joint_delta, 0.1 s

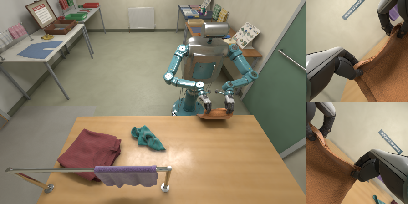R joints 66 30 -70 101 -4 -63 73, 649 -93 951, 57 6 -82, 81 8 58, 3, tips 17 37 124, 22 55 125, 5 55 124. L joints 71 27 -78 99 -3 -65 78, 649 69 949, 57 -6 -82, -82 9 -57, 3, tips 16 -37 124, 21 -54 125, 5 -55 124. Torso joints 275. Base. Camera 1347 -516 1793, -70 0 -72, 1 100 -1

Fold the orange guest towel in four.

R490488499461479531509497t500518493i498489496m500496498 L491488499458481532508497t501481492i499512495m500504498 B500500500
